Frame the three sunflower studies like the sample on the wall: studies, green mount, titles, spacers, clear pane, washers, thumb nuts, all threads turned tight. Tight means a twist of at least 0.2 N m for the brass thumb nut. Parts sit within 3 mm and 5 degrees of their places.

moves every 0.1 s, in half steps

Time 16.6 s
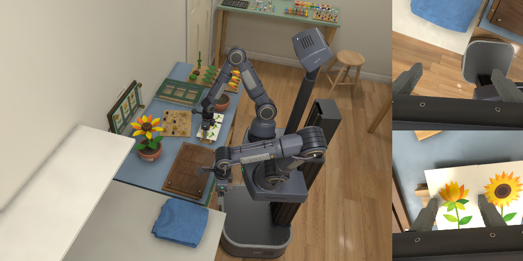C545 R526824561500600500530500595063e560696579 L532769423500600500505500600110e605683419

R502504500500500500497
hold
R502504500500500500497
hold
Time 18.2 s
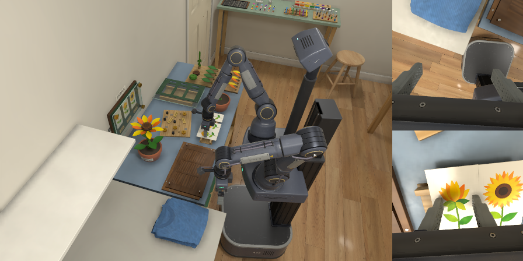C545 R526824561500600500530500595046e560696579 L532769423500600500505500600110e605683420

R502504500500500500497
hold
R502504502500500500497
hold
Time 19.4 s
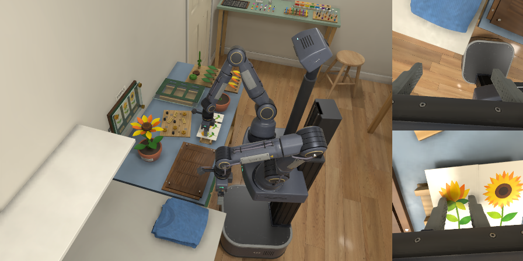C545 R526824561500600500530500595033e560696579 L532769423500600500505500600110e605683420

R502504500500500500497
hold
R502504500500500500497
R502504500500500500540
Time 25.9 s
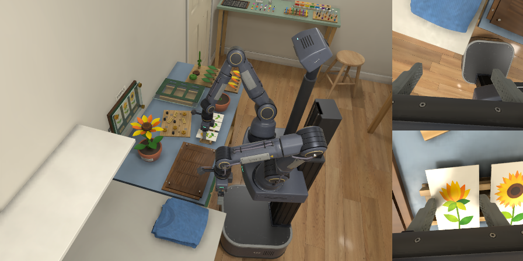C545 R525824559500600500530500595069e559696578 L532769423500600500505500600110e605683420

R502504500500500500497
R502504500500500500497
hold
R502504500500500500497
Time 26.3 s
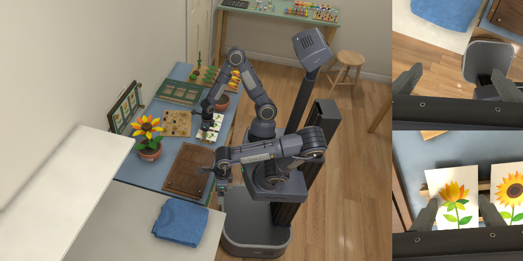C545 R525824560500600500530500595064e559696577 L532769423500600500505500600110e605683419

hold
R502504500500500500497
hold
R504504500500500500497
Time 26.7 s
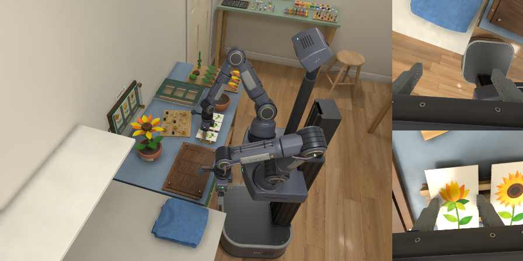C545 R525824559500600500530500595059e559696577 L532769423500600500505500600110e605683419

hold
R504504500500500500497
hold
R504504502500500500497
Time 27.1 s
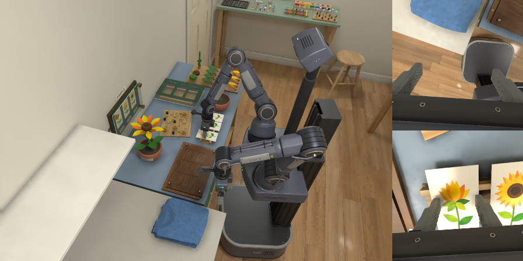C545 R525824559500600500530500595055e559696577 L532769423500600500505500600110e605683419

hold
R502504502500500500497
hold
R502504500500500500497
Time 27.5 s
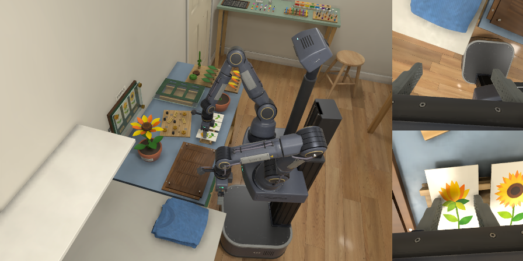C545 R525824559500600500530500596050e559696577 L532769423500600500505500600110e605683419

hold
R502504500500500500497
hold
R504504502500500500497
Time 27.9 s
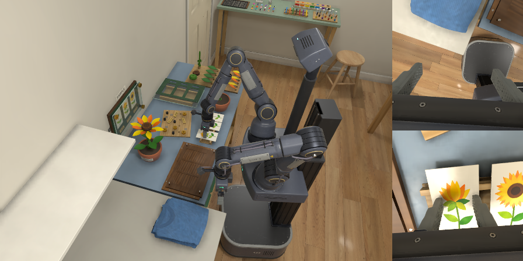C545 R525824559500600500530500596046e559696577 L532769423500600500505500600110e605683420

hold
R504504502500500500497
hold
R502504502500500500497
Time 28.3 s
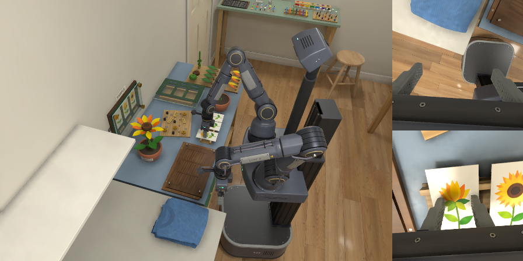C545 R525824559500600500530500596041e559696577 L532769423500600500505500600110e605683420

hold
R502504500500500500497
hold
R502504500500500500540
R502504500500500500540
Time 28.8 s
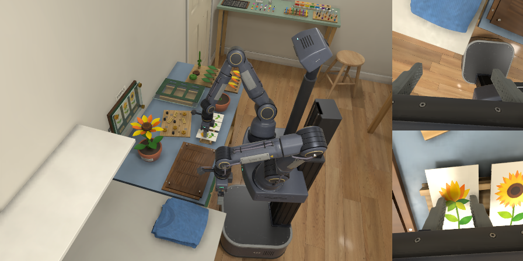C545 R525824559500600500530500596038e559696577 L532769423500600500505500600110e605683420

R502504500500500500540
R502504502500500500540
R502504500500500500534
hold
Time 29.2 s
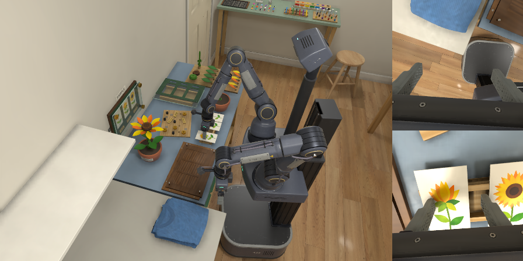C545 R525824560500600500530500595077e559696578 L532769423500600500505500600110e605683420

hold
R502504498
hold
hold
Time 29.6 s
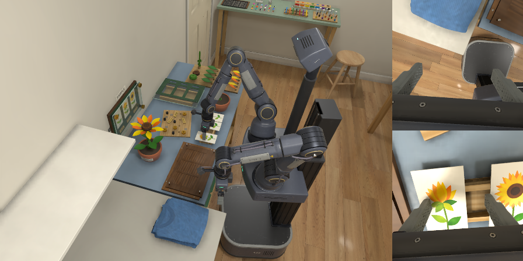C545 R525824560500600500530500596084e559696577 L532769423500600500505500600110e605683420

hold
R502490500
R502468500
R502454500500500500497
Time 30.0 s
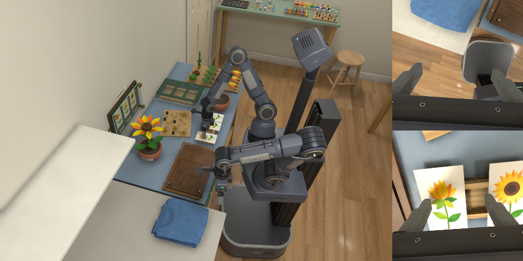C545 R525820560500600500530500596085e561695578 L532769423500600500505500600110e605683419

R504452500
R502468500
hold
hold
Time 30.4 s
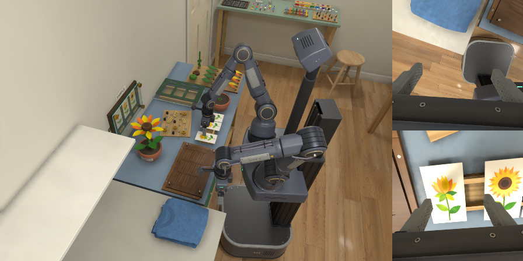C545 R525814560500600500530500596082e567692578 L532769423500600500505500600110e605683419

hold
R504498500
hold
hold
hold
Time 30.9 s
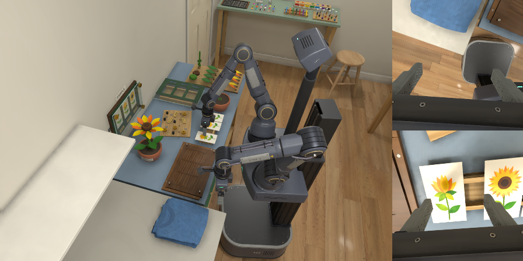C545 R526814560500600500530500596082e567692578 L532769423500600500505500600110e605683419

R495514489
R493530479
R493536477
R496532481
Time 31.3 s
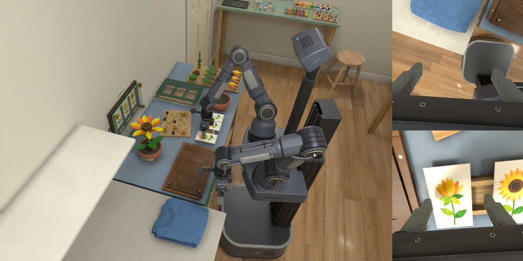C545 R524819556500600500530500596082e561694576 L532769423500600500505500600110e605683419

R499528490
R500524498
R502514500
hold
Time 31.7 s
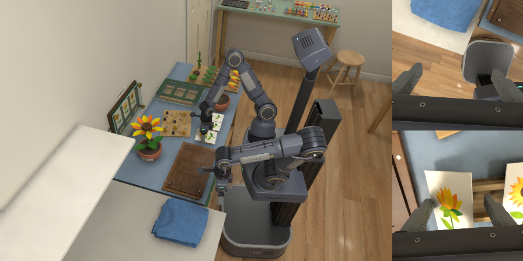C545 R524824555500600500530500596082e556697574 L532769423500600500505500600110e606683419

hold
R502500500500500500497
hold
R502498502500500500497
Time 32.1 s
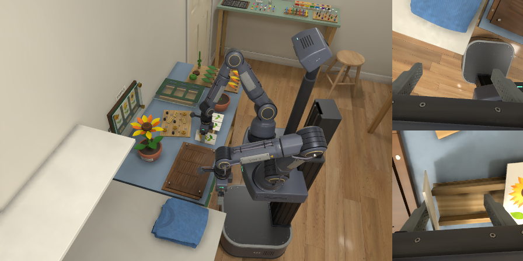C545 R524824555500600500530500596082e556697574 L532769423500600500505500600110e606683419

R502498502500500500497
R502498500500500500497
hold
R502500500500500500497
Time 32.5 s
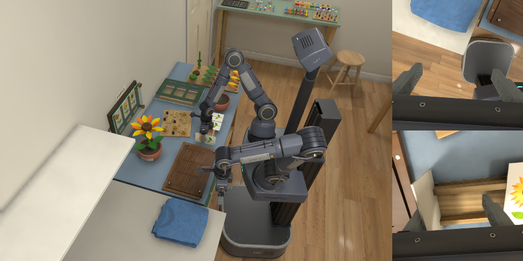C545 R524824555500600500530500596076e556697575 L532769423500600500505500600110e606683419

hold
R500500502500500500497
hold
R502498500500500502497
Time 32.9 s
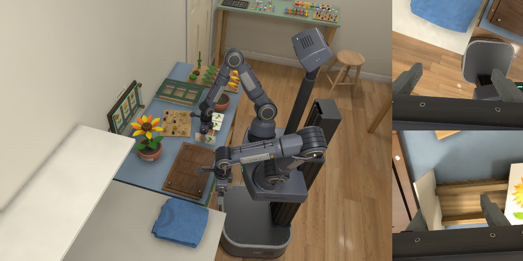C545 R524824555500600500529500596071e556697575 L532769423500600500505500600110e606683419

hold
R502498500502500500497
hold
R502500500500500500497
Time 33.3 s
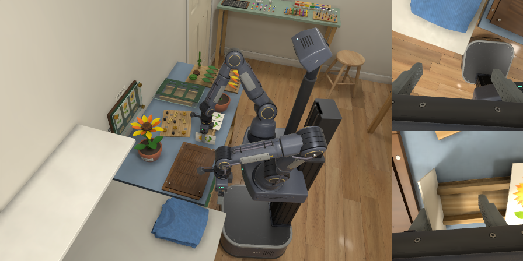C545 R524824555500600500529500596065e556697574 L532769423500600500505500600110e606683419

hold
R502500500500500500497
hold
R502498500500500500497
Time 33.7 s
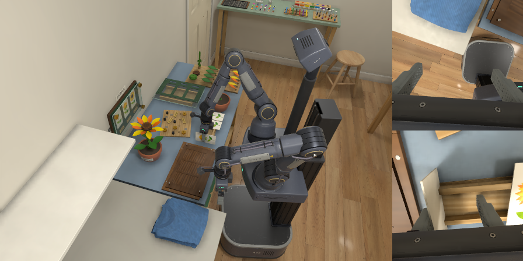C545 R524824555500600500529500596059e556697574 L532769423500600500505500600110e606683419

hold
R502498500500500500497
hold
R502500500500500500497
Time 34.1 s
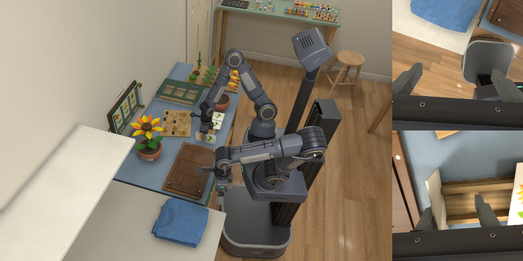C545 R524824555500600500529500596053e556697574 L532769423500600500505500600110e606683419

hold
R502500502500500500497
hold
R502498500500500500497
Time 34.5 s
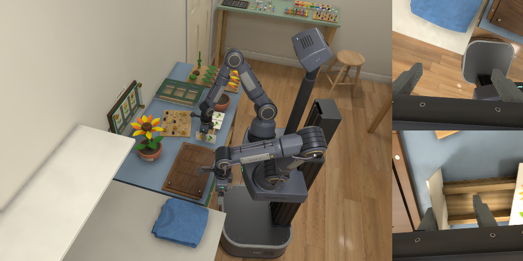C545 R524824555500600500529500596047e556697574 L532769423500600500505500600110e606683419

hold
R500498500500500500497
hold
R502500500500500502497
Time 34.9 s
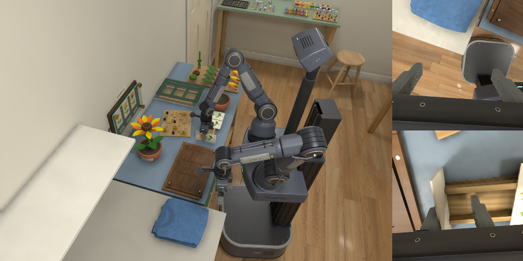C545 R524824555500600500529500596041e556697574 L532769423500600500505500600110e605683419

hold
R502498500500500500497
hold
R502500500500500500497
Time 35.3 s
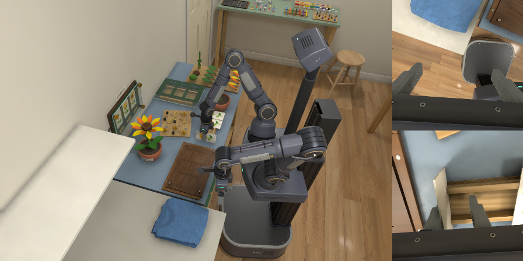C545 R524824555500600500529500596035e556697574 L532769423500600500505500600110e606683419

R502500500
R502498500500500500497
hold
R502498500500500500497
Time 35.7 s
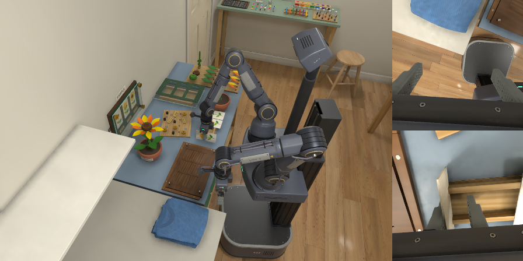C545 R524824555500600500529500596029e556697574 L532769423500600500505500600110e605683419

R502500500
R502500500500500500497
hold
R502498502500500500497
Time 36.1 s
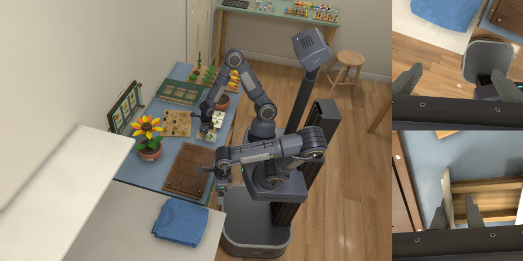C545 R524824555500600500529500596024e556697574 L532769423500600500505500600110e605683419

hold
R500500500500500500497
R500500500
R502498500500500500497
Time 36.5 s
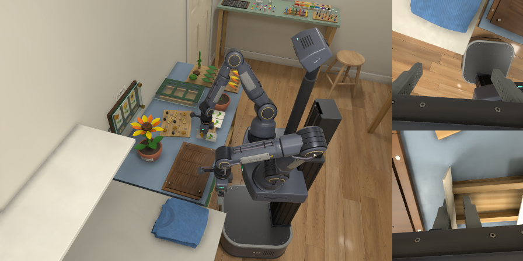C545 R524824555500600500529500596018e556697574 L532769423500600500505500600110e606683419

R502498500
R502500500500500500497
hold
R502498502500500500497
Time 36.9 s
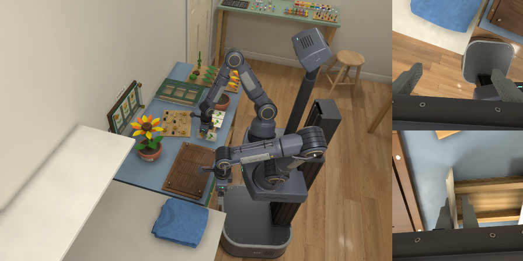C545 R524824555500600500529500596012e556697574 L532769423500600500505500600110e606683419

hold
R504500502500500500497
R504500502
R505500507502500500497 L502498502
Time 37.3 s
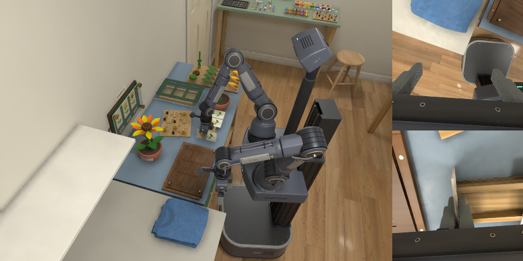C545 R523824554500600499529501596004e556697574 L532769423500600500505500600110e606683419

hold
hold
R505500509502500498540
R505500509502500498540
R505500509502500500540
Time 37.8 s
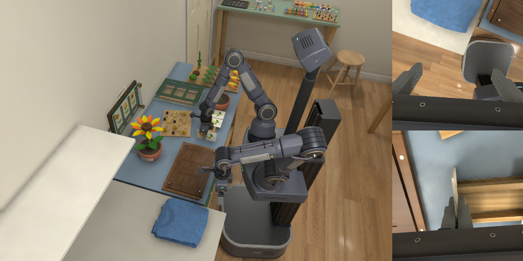C545 R524824554500600499529501596005e556697574 L532769423500600500505500600110e605683419

R503498506502500500540
R502498500502500500540
R502498500500500500540
R502500500500500500540
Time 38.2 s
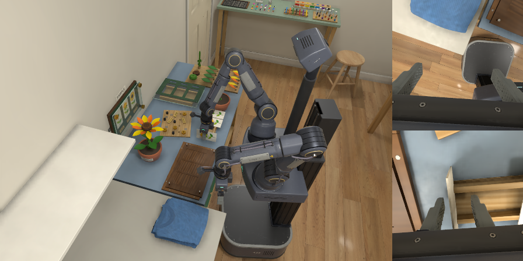C545 R524824555500600500530500596042e556697574 L532769423500600500505500600110e605683420

R502500500500500500540
hold
hold
R502494500e503502510
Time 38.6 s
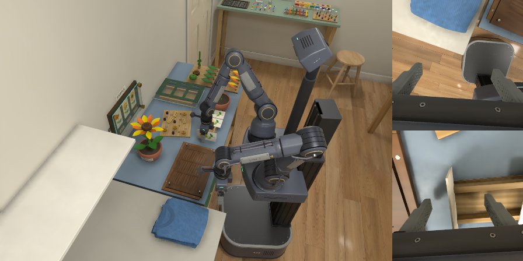C545 R524824555500600500529500596083e556697574 L532769423500600500505500600110e605683419

R502476500e518492514
R502458502e535482512
R502452502
R502456500
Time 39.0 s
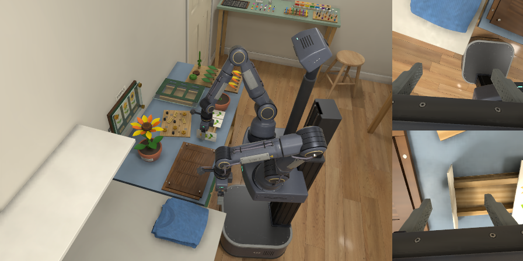C545 R524818555500600500530500596083e562694577 L532769423500600500505500600110e605683419

R502474500
hold
R502498500
hold
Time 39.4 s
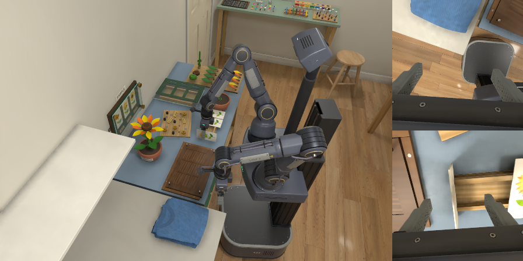C545 R524814555500600500529500596083e565692577 L532769423500600500505500600110e605683419

R502494500
R502476500
R500452500
R500426500
